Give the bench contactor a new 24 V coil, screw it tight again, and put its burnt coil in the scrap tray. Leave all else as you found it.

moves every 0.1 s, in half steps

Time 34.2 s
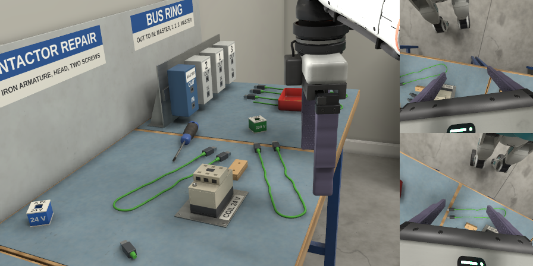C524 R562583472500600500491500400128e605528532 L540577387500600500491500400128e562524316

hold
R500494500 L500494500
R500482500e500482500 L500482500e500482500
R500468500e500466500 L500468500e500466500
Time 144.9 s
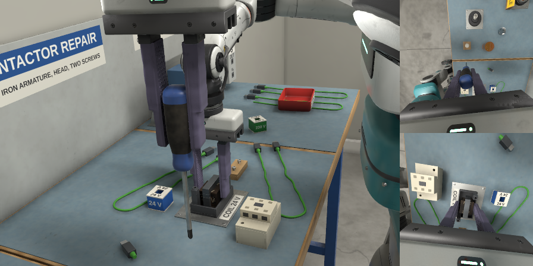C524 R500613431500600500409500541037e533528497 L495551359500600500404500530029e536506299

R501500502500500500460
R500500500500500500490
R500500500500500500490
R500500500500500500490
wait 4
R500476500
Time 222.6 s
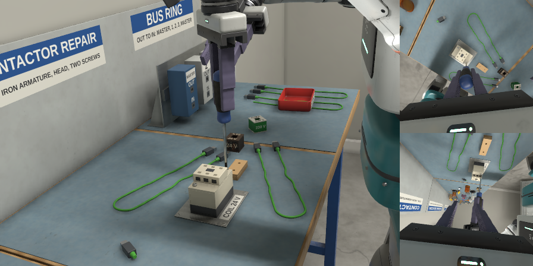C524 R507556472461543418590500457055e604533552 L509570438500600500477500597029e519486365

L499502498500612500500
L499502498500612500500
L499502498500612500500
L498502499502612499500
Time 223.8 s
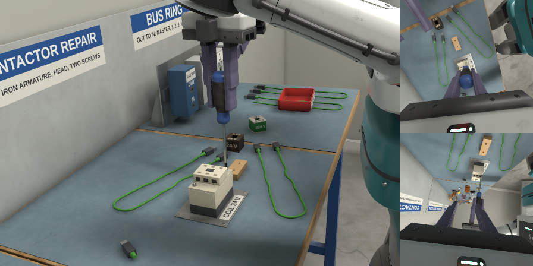C524 R507556472461543418590500457055e604533552 L508570437500600500574500433029e506505362

L498502501500610500500
L498502501499612498500e492522500
L499502502499612498500
L501502502500612500500
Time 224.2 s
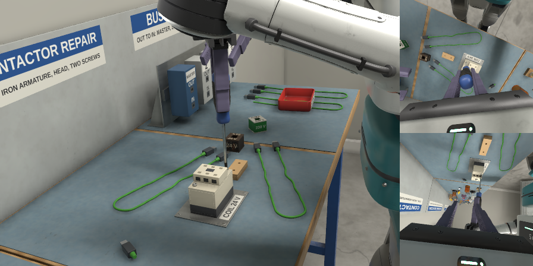C524 R507556472461543418590500457055e604533552 L508570438500600500500500400029e504510363

L501502502500612500500
L501502502500612500500e495516504
L501502502500604500500
L501502502500564500500
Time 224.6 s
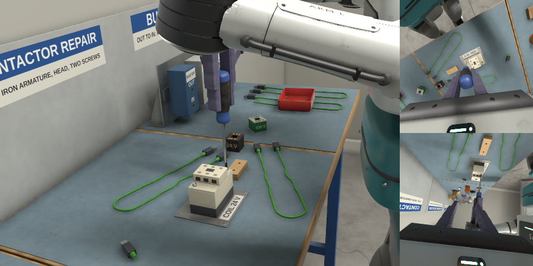C524 R507556472461543418590500457055e604533552 L508570438500600500427500432029e503514364

L500502500500522500500
hold
hold
L500494500
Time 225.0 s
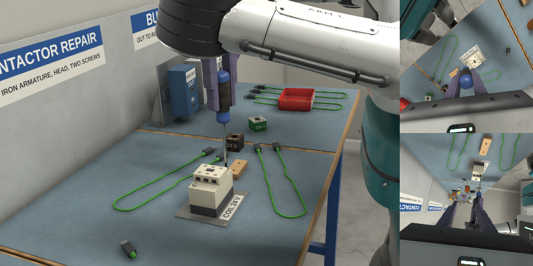C524 R507556472461543418590500457055e604533552 L508570438500600500420500440029e503515364

L500488500500492500500
L500488500500452500500
L500494500500408500500
L499498498500388500500
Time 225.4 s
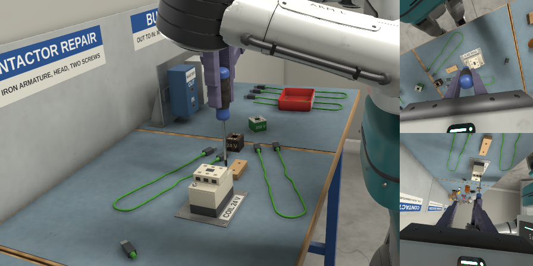C524 R507556472461543418590500457055e604533552 L508568438500600500447500415029e503513364

L499500498500386500500e508474493
L501500498500386500500
L501500498500386500500
L501500498500386500500
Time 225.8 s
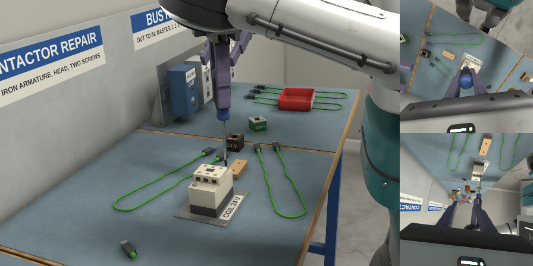C524 R507556472461543418590500457055e604533552 L508568437500600500529500404029e505507363

L502498499502384499500e513472494
L502498499502384499500
L502498499500386500500
L502500499500386500500
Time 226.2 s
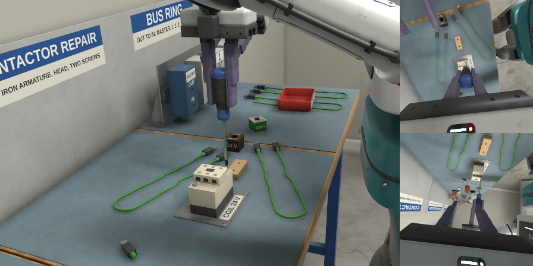C524 R507556472461543418590500457055e604533552 L509568437500600500592500461029e508502362

L502500501500386500500e517468501
L502500501500386500500
L501498502500384500500
L501498502500384500500
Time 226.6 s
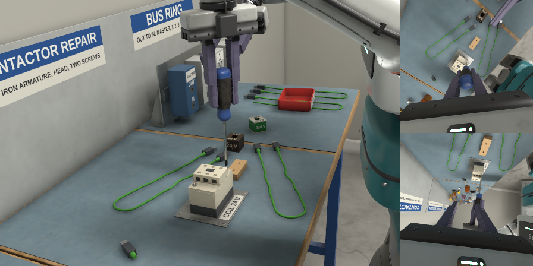C524 R507556472461543418590500457055e604533552 L509568437500600500589500545029e511495363

L501500502500386500500e525464505
L501500502501386502500
L501498502501384502500
L501500502500384500500
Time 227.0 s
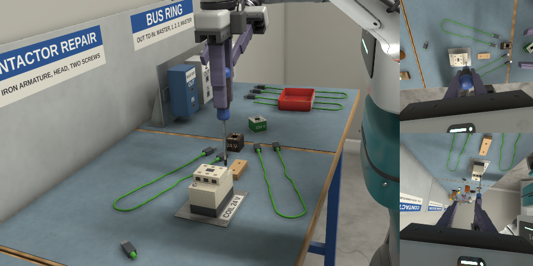C524 R507556472461543418590500457055e604533552 L509568438500600500523500597029e517488364

L501500502500386500500
L498500501500386500500
L498500501500394500500e534468515
L500506500500434500500
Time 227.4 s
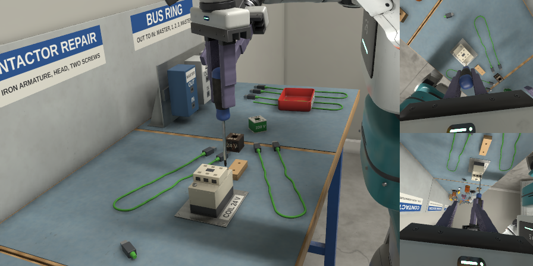C524 R507556472461543418590500457055e604533552 L509568438500600500442500582029e523482367

L500512500500484500500
L500512500500544500500
L500504500500592500500
L501504498500612500500
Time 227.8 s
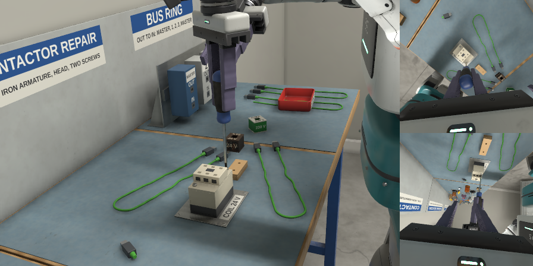C524 R507556472461543418590500457055e604533552 L509570438500600500464500593029e521484367

L499502498500616500500
L499502498500616500500
L499504498499616498500e473534487
L498502499501616498500
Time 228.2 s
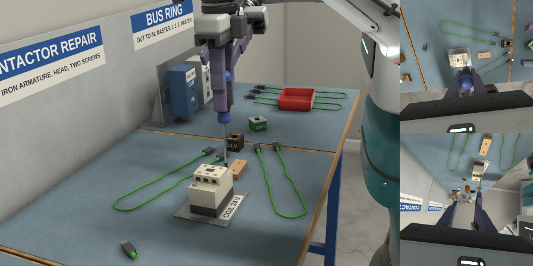C524 R507556472461543418590500457055e604533552 L509570438500600499548501588029e515491364

L498502499502616499500
L498504499500616500500
L498504499500616500500e482530495
L498502499499616498500
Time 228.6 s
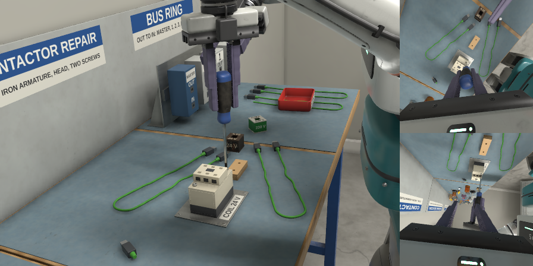C524 R507556472461543418590500457055e604533552 L509570437499600499598501520029e510498363

L498502499499616498500
L498502499500616500500
L498504501502616499500e487526498
L498502501499616498500
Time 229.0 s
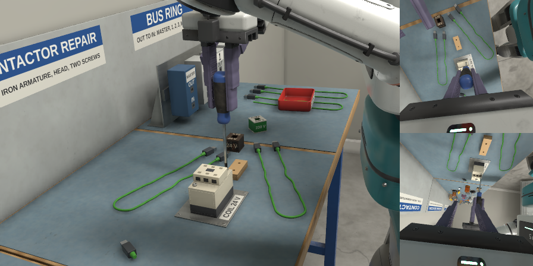C524 R507556472461543418590500457055e604533552 L508570437499600500578500438029e507504362

L499502502499614498500
L499502502500614500500
L498504501500616500500
L499502502500616500500e492520502
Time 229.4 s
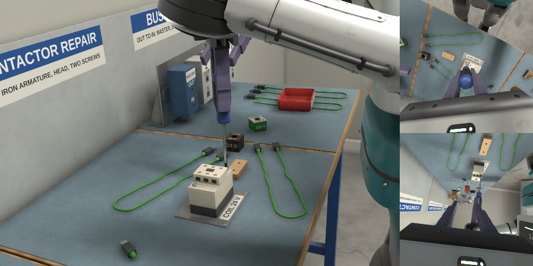C524 R507556472461543418590500457055e604533552 L508570438500600500503500400029e504510363

L499502502499614498500
L501502502500614500500
L501502502500608500500
L500494500500568500500
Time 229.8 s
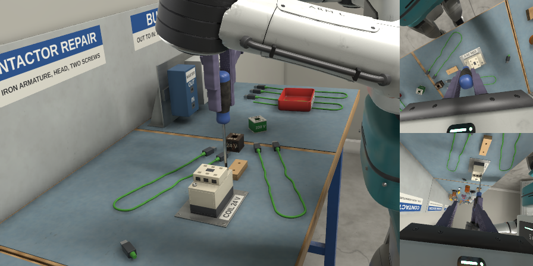C524 R507556472461543418590500457055e604533552 L508570438500600500427500432029e503515364

L500488500500516500500
L500488500500454500500e505482496
L499494498500408500500e507476496
L499498498500388500500
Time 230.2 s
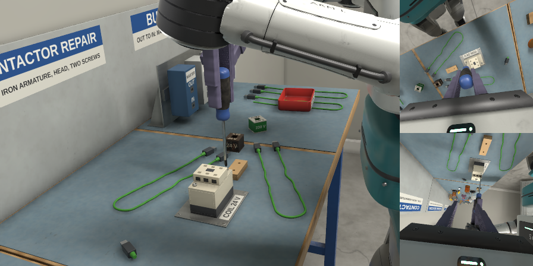C524 R507556472461543418590500457055e604533552 L508568438500600500446500416029e503512364

L501500498500386500500
L501500498500386500500e510474491
L502500499502386499500
L500498500500386500500
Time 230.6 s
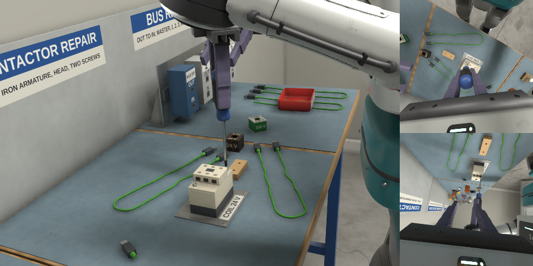C524 R507556472461543418590500457055e604533552 L508568437500600500529500404029e505507363

L499500498500384500500
L502500499500384500500e513472496
L502498499500386500500
L504498499500386500500
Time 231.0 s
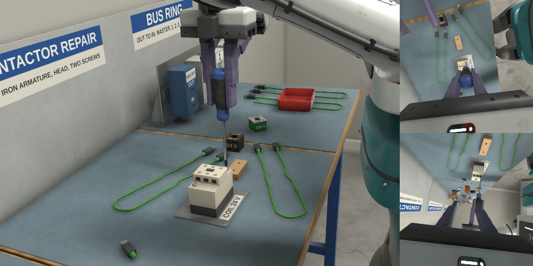C524 R507556472461543418590500457055e604533552 L508568437500600500592500461029e508501362

L502500499500384500500
L502500501500386500500e519466500
L502500501501386502500
L502500501501384502500
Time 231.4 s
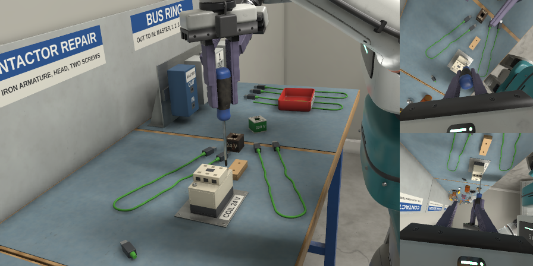C524 R507556472461543418590500457055e604533552 L509568437500600500589500545029e512495363

L501498502500384500500
L499498502500386500500e526468509
L499500502500386500500
L501500502500386500500
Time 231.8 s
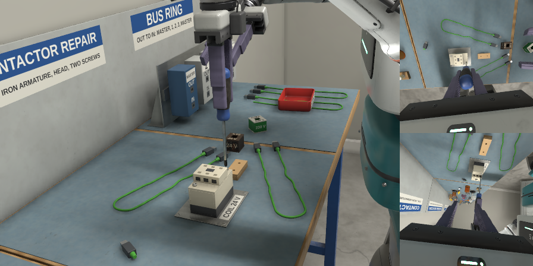C524 R507556472461543418590500457055e604533552 L509568438500600500523500597029e517488364

L501498502500386500500
L501498502500384500500e536464514
L498500501500392500500
L498508501500434500500
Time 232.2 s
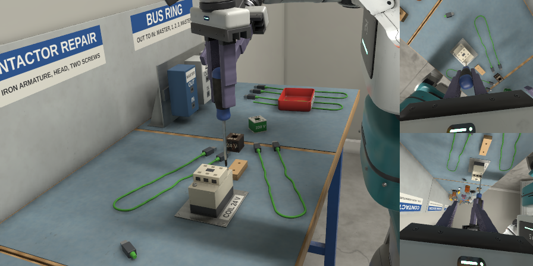C524 R507556472461543418590500457055e604533552 L509568438500600500442500582029e524481367

L500514500500478500500
L500512500
L500504500500500500500
hold
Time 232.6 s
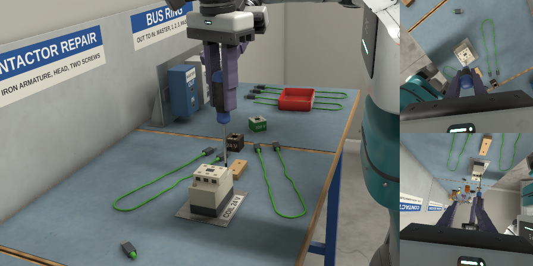C524 R507556472461543418590500457055e604533552 L509570438500600500434500575029e524481368

hold
L502502499500548500500
L501502498500598500500
L501502498500616500500
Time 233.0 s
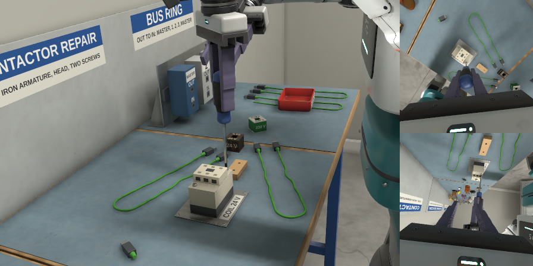C524 R507556472461543418590500457055e604533552 L509570438500600500474500597029e521484367

L499502498500616500500
L499502498500616500500e471532488
L499502496499616498500
L497502497500616500500
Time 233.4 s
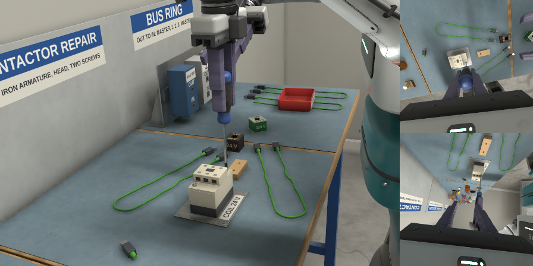C524 R507556472461543418590500457055e604533552 L509570438500600500558501582029e515491364

L497502497500614500500e476532491
L498502499500614500500
L498502499500616500500
L498502499500616500500e482530497
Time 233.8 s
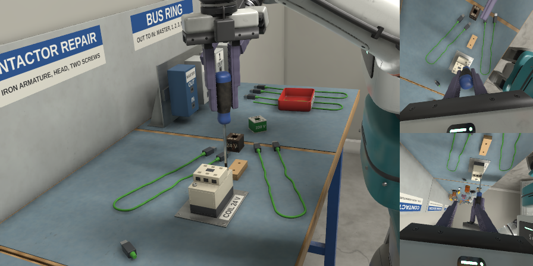C524 R507556472461543418590500457055e604533552 L509570437499600500600501509029e510498362

L496502499499614498500
L496502501500614500500
L498502501500616500500
L498502501500616500500e490524501
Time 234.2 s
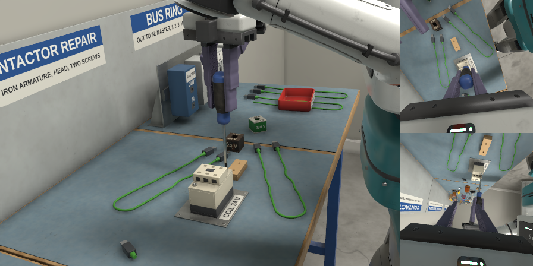C524 R507556472461543418590500457055e604533552 L508570437499600500571500429029e506504362

L498502501500614500500
L499502502500614500500
L499502502499614498500
L499502502499614498500e491522505
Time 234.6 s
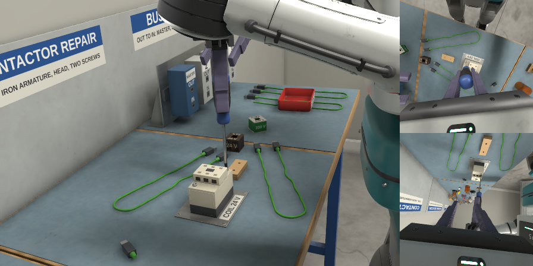C524 R507556472461543418590500457055e604533552 L508570438500600500492500400029e504510363

L501502502500616500500
L501502502500616500500
L501502502500608500500
L501494502500566500500
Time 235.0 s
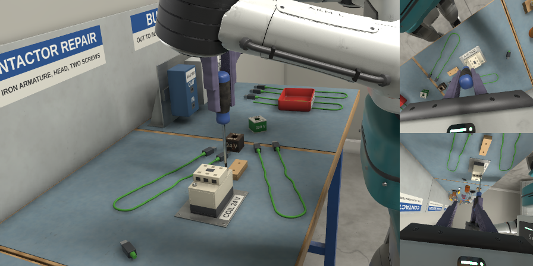C524 R507556472461543418590500457055e604533552 L508570438500600500423500436029e503514364

L500488500500516500500
L500488500500456500500e506482498
L499494498500408500500e509474495
L499498498500388500500
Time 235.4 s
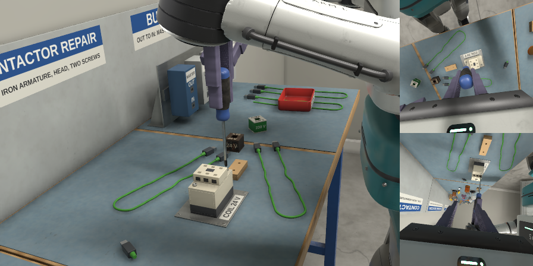C524 R507556472461543418590500457055e604533552 L508568438500600500456500410029e504512364

L499500498500386500500
L501500498500386500500
L501498498500386500500e510474493
L502500499502384499500
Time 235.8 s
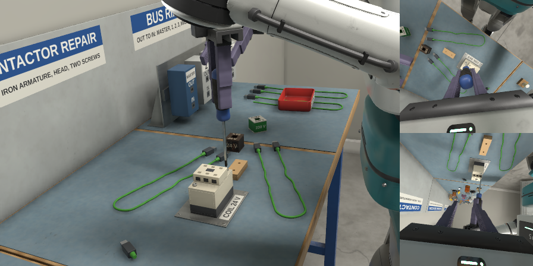C524 R507556472461543418590500457055e604533552 L508568437500600500540500408029e505507363

L502500499502384499500
L501500498500386500500e514470498
L502498499500386500500
L502498501500384500500
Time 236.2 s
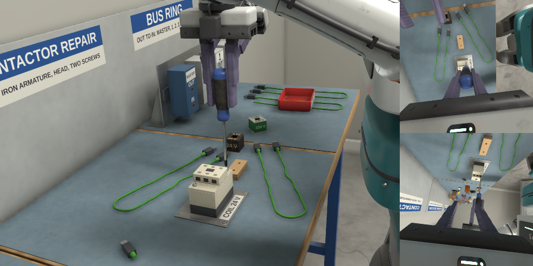C524 R507556472461543418590500457055e604533552 L509568437500600500596500471029e508501362

L502500501500386500500
L502500499500386500500e519468500
L502500499500384500500
L502498501500384500500
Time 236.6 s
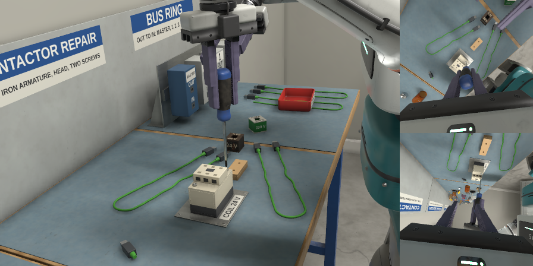C524 R507556472461543418590500457055e604533552 L509568437500600500584500555029e512495362

L501498502500386500500
L499498502501386502500e526464509
L501500502500386500500
L501500502500386500500
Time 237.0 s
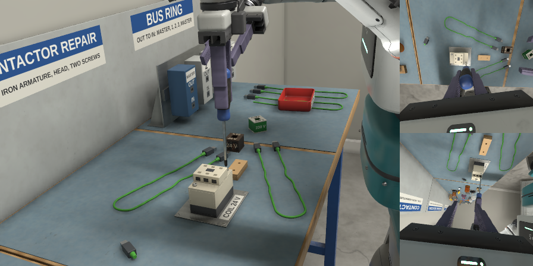C524 R507556472461543418590500457055e604533552 L509568438500600500513500599029e517488364

L499500502500384500500e534466515
L499498502500384500500
L501500502500394500500
L500508500500434500500
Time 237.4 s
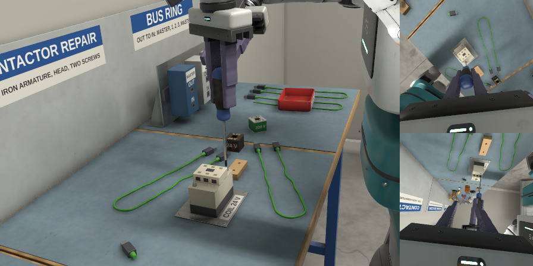C524 R507556472461543418590500457055e604533552 L509569438500600500438500578029e524481367

L499514498500484500500
L499510498500544500500
L502504499500592500500
L501502498500612500500
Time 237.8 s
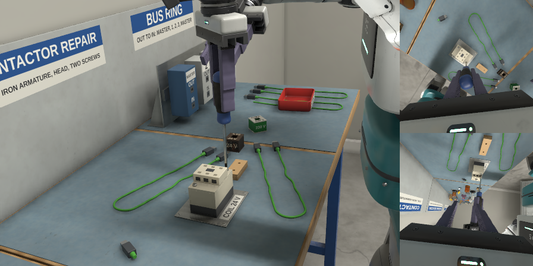C524 R507556472461543418590500457055e604533552 L509570438500600500474500597029e521483366

L499502498500616500500
L499502498500618500500e471532488
L499502498500618500500
L498502499500616500500
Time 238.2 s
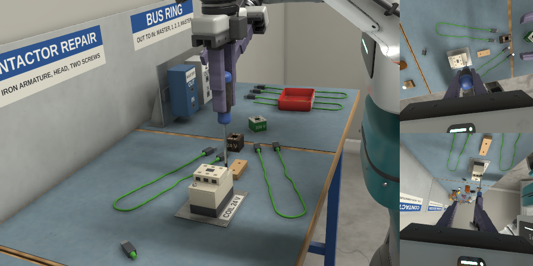C524 R507556472461543418590500457055e604533552 L509570438499600500557501582029e515490364

L497502497499616498500
L497502497499616498500e478532490
L498502499500616500500
L498502499500616500500
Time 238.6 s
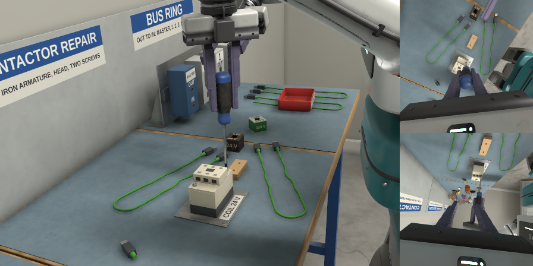C524 R507556472461543418590500457055e604533552 L509570437499600500600501509029e510497362

L496502499500616500500
L496502499499616498500e484528496
L496502501500616500500
L498502501500616500500
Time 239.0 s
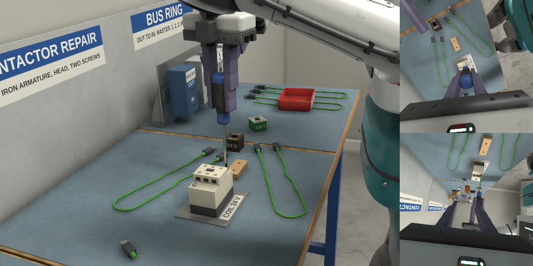C524 R507556472461543418590500457055e604533552 L508570437500600500571500429029e507503362

L499502502500614500500
L499502502500614500500e490524503
L499502502499614498500
L499502502499616498500
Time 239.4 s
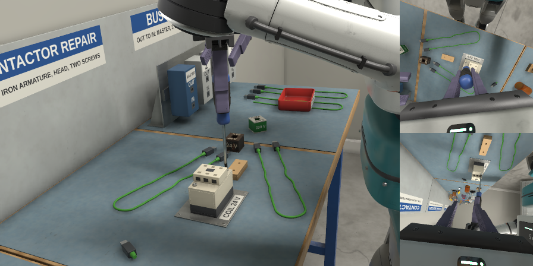C524 R507556472461543418590500457055e604533552 L508570438500600500492500400029e504509363

L501502502500616500500
L501502502500614500500e494518502
L501502502500606500500
L501502502500568500500
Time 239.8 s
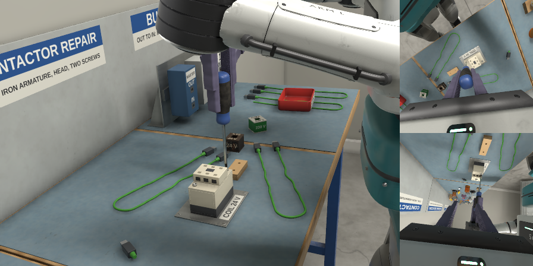C524 R507556472461543418590500457055e604533552 L508570438500600500423500436029e503514364

hold
L500502500500504500500
hold
hold
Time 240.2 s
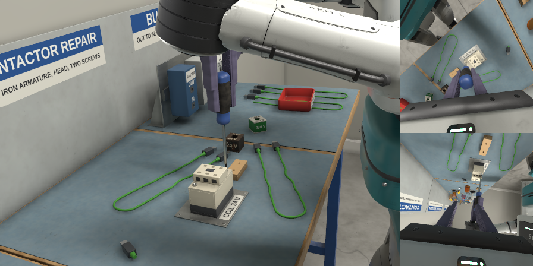C524 R507556472461543418590500457055e604533552 L508570438500600500420500440029e503514364

L500494500
L500488500500490500500
L500488500500450500500
L499494498500408500500
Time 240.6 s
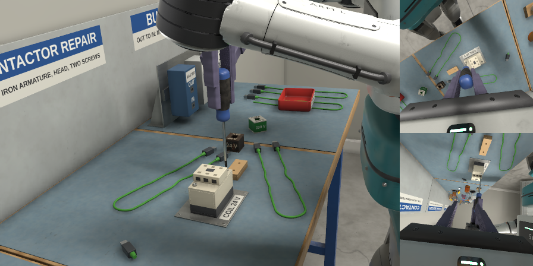C524 R507556472461543418590500457055e604533552 L508569438500600500438500422029e503513364

L499498498500390500500e508476493
L499500498500386500500
L501498498502386499500
L501498498502386499500e510474493
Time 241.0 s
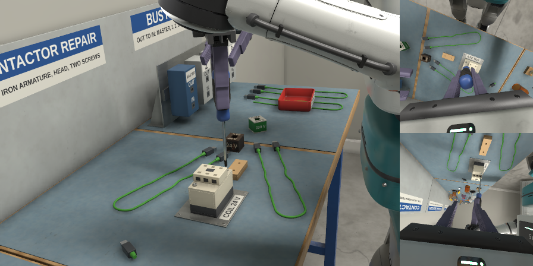C524 R507556472461543418590500457055e604533552 L508568437500600500519500402029e505508363

L501500498500384500500
L501500498500384500500
L502500499500386500500
L502500499502386499500e514470498
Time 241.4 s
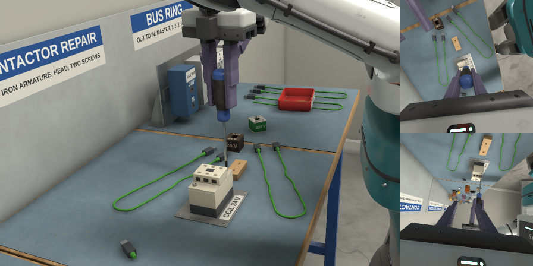C524 R507556472461543418590500457055e604533552 L508569437500600500587500451029e507503362

L502498499500386500500
L502498501500384500500
L502500501500384500500
L502500501500386500500e522466504
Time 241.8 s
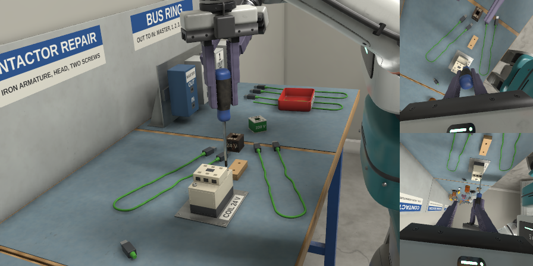C524 R507556472461543418590500457055e604533552 L509569437500600500594500535029e511496362

L501498502500386500500
L501498502501384502500
L501500502501386502500
L501500502500386500500e528466510
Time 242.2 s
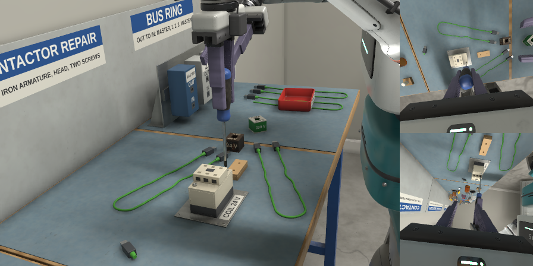C524 R507556472461543418590500457055e604533552 L509569438500600500534500594029e516489364

L501498502500384500500
L499498502500386500500
L499500502500386500500
L498500501500392500500
